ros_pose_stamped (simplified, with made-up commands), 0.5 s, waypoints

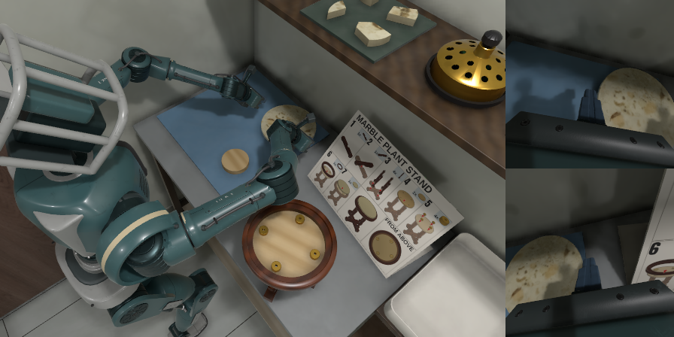R 693 -125 96, 69 -6 -72, -8 -100 1, 0. L 713 130 91, 71 -5 -70, -7 -100 1, 0. Base. Camera 32 -572 1073, 37 42 -83, 74 -67 -1
right_pose: {position: {x: 0.6932, y: -0.1252, z: 0.0963}, orientation: {x: 0.926, y: -0.034, z: 0.375, w: 0.019}}
right_gripper: {position: 0.0000}
left_pose: {position: {x: 0.7134, y: 0.1304, z: 0.0910}, orientation: {x: 0.921, y: -0.030, z: 0.388, w: 0.017}}
left_gripper: {position: 0.0000}
base: {forward: 0.0000, left: 0.0000, turn_left: 0.000}

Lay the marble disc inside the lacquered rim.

right_pose: {position: {x: 0.6932, y: -0.1252, z: 0.0883}, orientation: {x: 0.925, y: -0.031, z: 0.378, w: 0.016}}
right_gripper: {position: 0.0003}
left_pose: {position: {x: 0.7138, y: 0.1304, z: 0.0902}, orientation: {x: 0.921, y: -0.030, z: 0.388, w: 0.017}}
base: {forward: -0.0001, left: -0.0001, turn_left: 0.000}
